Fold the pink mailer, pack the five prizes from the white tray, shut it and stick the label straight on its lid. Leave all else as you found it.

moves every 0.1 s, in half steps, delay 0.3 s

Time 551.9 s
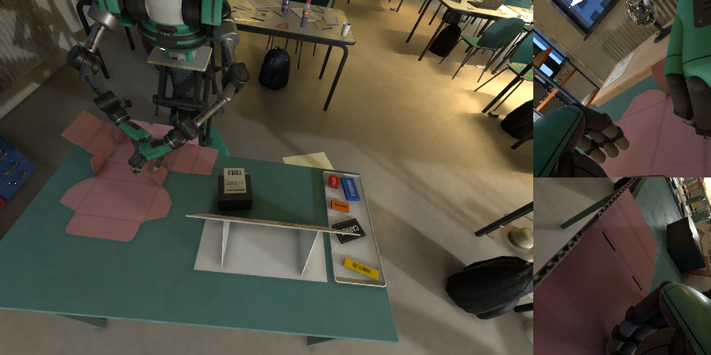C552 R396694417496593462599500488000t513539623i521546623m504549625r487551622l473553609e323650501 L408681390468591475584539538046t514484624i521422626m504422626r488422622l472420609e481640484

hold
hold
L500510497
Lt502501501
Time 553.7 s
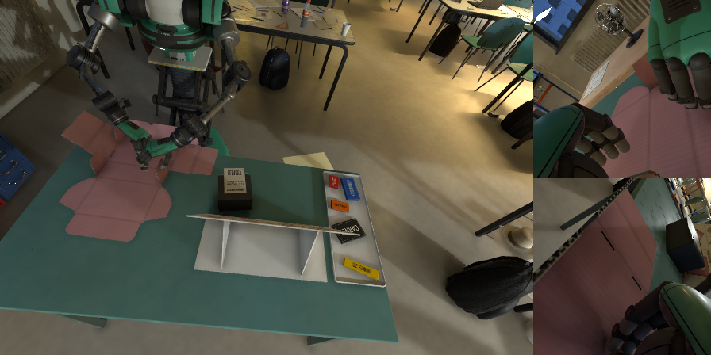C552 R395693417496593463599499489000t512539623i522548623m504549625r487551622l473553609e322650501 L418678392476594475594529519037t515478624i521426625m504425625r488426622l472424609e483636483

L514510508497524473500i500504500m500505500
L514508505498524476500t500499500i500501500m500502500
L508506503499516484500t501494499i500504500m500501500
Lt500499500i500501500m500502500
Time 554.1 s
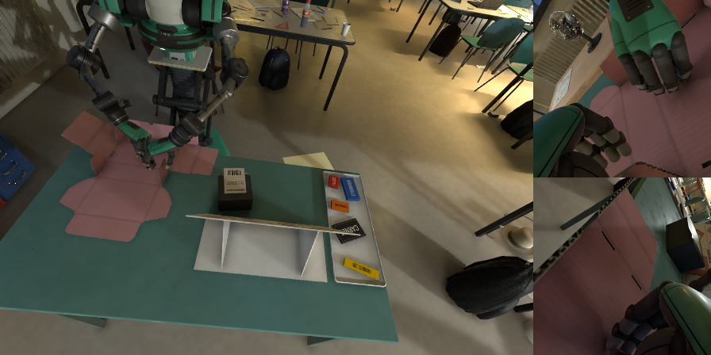C552 R395693417496593463599499489000t513539623i522548623m504549625r487551622l473553609e322650501 L422680395489597477599512501029t515474624i521431626m504429625r488431622l472429609e481632480

Rt501503500 Lt500497499i500502499
Lt500492498i500505499m500504499r500506500l500506500
Ri500505503 Lt500498500i500504500m500504500r500505500
Lt500500501m500504500r500505500l500506500
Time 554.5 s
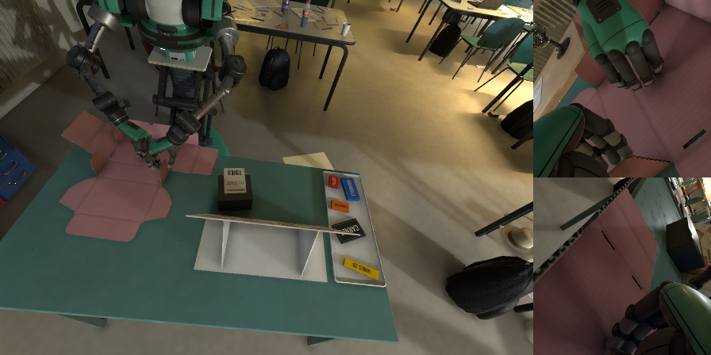C552 R395693417496593463599499489000t513539623i522548623m504549625r487551622l473553609e322650501 L424680396498597476599500490021t515470624i521435625m504432625r488433622l472431609e479629478

Rt501503499 Lt500501502i500503501m500504501r500505500l500506500
Lt500499501i500504500m500504500r500505500l500506500
Lt500497500i500505500m500505500r500505500l501506500
Ri501506502 Lt500495500i500505500m500505500r500505500l501506500
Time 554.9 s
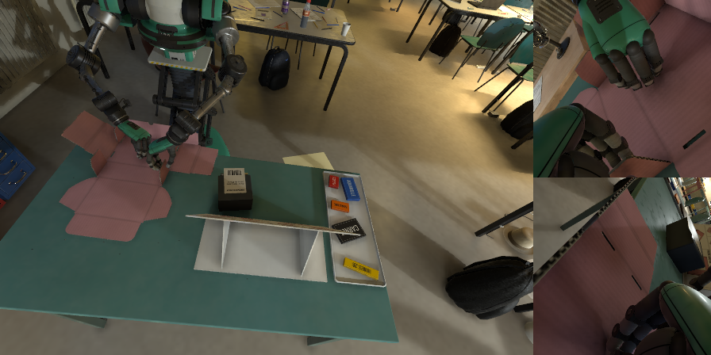C552 R395693417496593463599499489000t513539624i521547623m504550625r487551622l473553609e322650501 L424680396498597476599500490014t515467623i521439625m504437625r488438622l472437609e479629478

Lt500495500i500505500m500505500r500505500
Lt500496500i500505500m500505500r500504500
Lt500495500i500504500m500505500
Lt501491497i500504498m500501499r500504500l500502500
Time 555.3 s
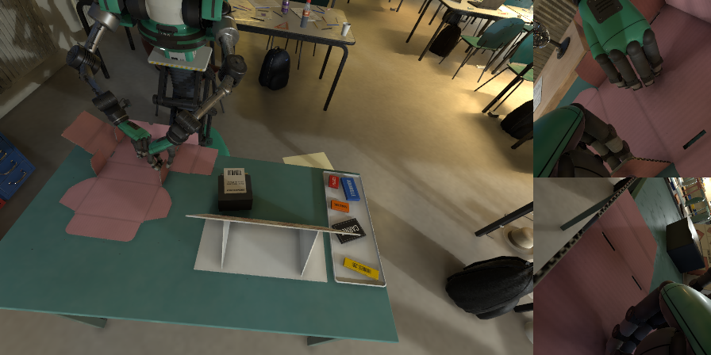C552 R395693417496593463599499489000t513539623i521547623m504550625r487551622l473553609e322650501 L424680396498597476599500490006t515465624i521444625m504443625r488445622l473445610e479629478

Lt502480491i499510495m500503497
Lt504470485i499515492m500506496r501505498
Lr501507497
Lt503471486i498516493l500501500
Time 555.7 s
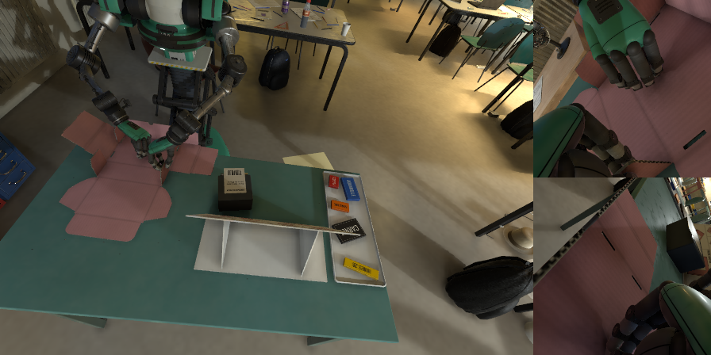C552 R395693417496593463599499489000t513539623i521548623m504550625r487551622l473553609e322650501 L424680396498597476599500490000t515462625i521447626m504447626r487448622l473447610e479629478

Lr501506497
L500504497
Li491515493
hold
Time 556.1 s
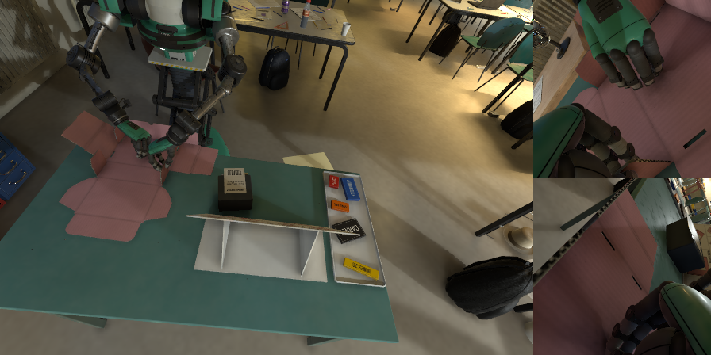C552 R395693417496593463599499489000t513539623i521548623m504550625r487551622l473553609e322650501 L424680396498597475599500490000t516461624i525449625m504448624r487449622l473449610e479629478

Li492516492m501504498
hold
hold
L501502506484500501500t504470485i499515493
L501500516468498504500
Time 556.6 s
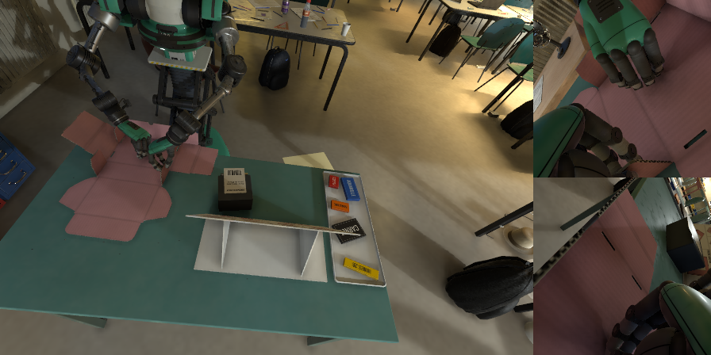C552 R395693417496593463599499489000t513539623i521548623m504550625r487551622l473553609e322650501 L424680396497597476600500490000t516461624i526449625m504449624r488450622l473450610e479629478

L504500525461498506500
L503502527461500506500
L501506526460500503500
L500508527460500503500
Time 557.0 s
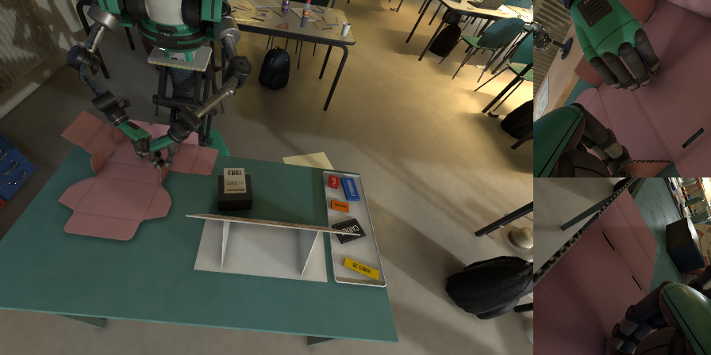C552 R395693417497593463599499489000t513539623i521548623m504550625r487551622l473553609e322650501 L424680397497594465600500490000t515461624i519448625m505448624r487449622l473450610e487632482

L500510530463500503500e552510548
Rt500503499 L500512530470500503500e544506542
L499514532t506471486m500504498r501507496
L500518534504500501500
